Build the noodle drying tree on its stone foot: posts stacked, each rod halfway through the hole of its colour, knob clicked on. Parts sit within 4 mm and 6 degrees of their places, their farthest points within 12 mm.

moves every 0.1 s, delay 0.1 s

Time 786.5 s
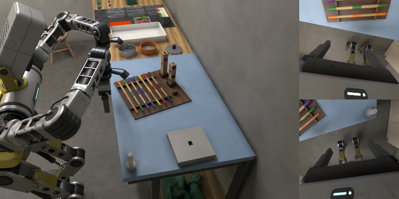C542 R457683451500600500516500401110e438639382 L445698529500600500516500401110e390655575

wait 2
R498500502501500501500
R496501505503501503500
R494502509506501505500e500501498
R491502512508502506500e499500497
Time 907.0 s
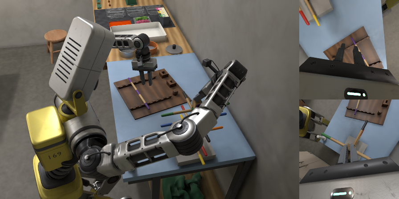C542 R547673446457585532559500581008e527646374 L497703506512598482406517531026e429669544

L483521541499482505500
L483522541498482505500
L484523541498482505500
L484523540498482504500e474506502
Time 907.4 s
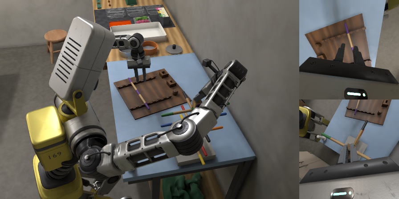C542 R547673446457585532559500581008e527646374 L489712523510598483401511505026e417674547

L484524539498482504500e476504501
L484525539498482504500
L485526537498483504500
L486528535498483503500
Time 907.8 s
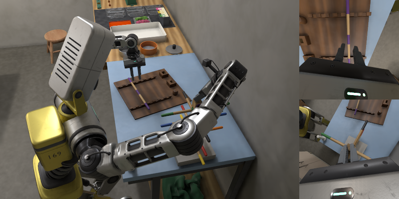C542 R547673446457585532559500581008e527646374 L482723540509598482403505478026e407677547

L489527529498485503500
L492525521498488502500
L496519512499493501500
L498512506500497501500
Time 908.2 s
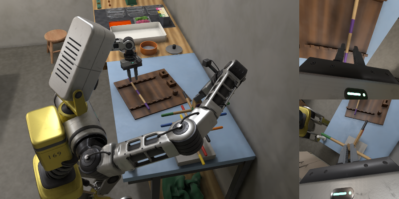C542 R547673446457584532559500581008e527646374 L477734551509598481409500459026e402680547

L500506502
hold
L501501500500500500500
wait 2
L501504500
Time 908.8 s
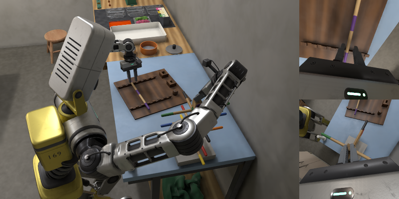C542 R547673446457584532559500581008e527646374 L477736551509598481409500457026e402680547

L501508500
L501514500
L501518500
L501518500
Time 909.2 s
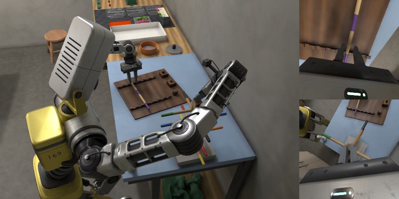C542 R547673446457584532559500581008e527646374 L477740551509598481409500458026e402681547

L501515501
L500509501
L500505500
L500502500
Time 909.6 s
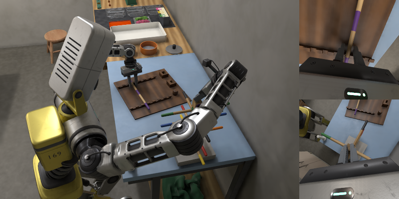C542 R547673446457584532559500581008e527646374 L477745552509598481409500458026e403683547

hold
L501501500500500500474
hold
hold
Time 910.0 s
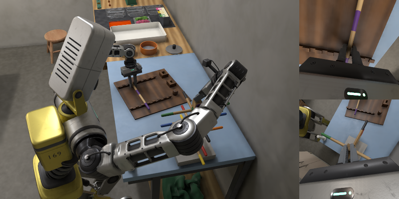C542 R547673446457584532559500581008e527646374 L477746551509598481409500458011e403683547

hold
L500499500
L500496500
L501491501
L501482500
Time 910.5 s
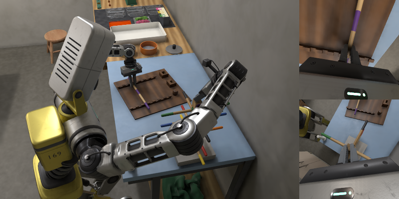C542 R547673446457584532559500581008e527646374 L477745552509598481409500458010e402683547

L501475500
L500478500
L500485500
L501492500
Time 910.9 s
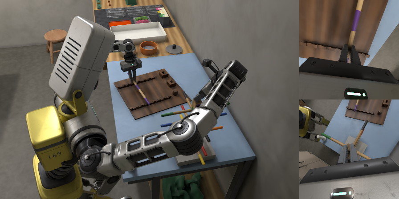C542 R547673446457584532559500581008e527646374 L477736552509598481410500457010e402681547

L501497500
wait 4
L500501500
hold
L501501500
hold
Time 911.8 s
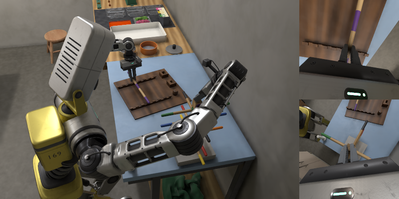C542 R547673446457584532559500581008e527646374 L477735552509598481409500457010e402681547

hold
L502495499500500499500
L505488498e500493501
L511478494501501497500
L517470489502502496500
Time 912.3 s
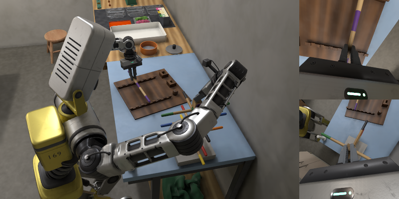C542 R547673446457584532559500581008e527646374 L478731551510598481409501458010e402680547

L524464484503503495500
L530462480503504494500
L534462477502504494500
L536464475502503494500
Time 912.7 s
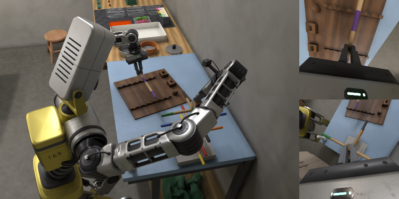C542 R547673446457584532559500581008e527646374 L489716544517597485408510462010e408676547

L537467474502503494500
L538468473502503494500
L539469473502503493500e531485493
L539470472502504493500e531484491
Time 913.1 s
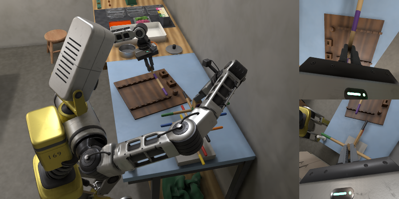C542 R547673446457584532559500581008e527646374 L505701533525596487408519467010e421672546

L539472471502504493500e534484488
L539473469502503494500
L538474468502503494500
L536476467502503493500
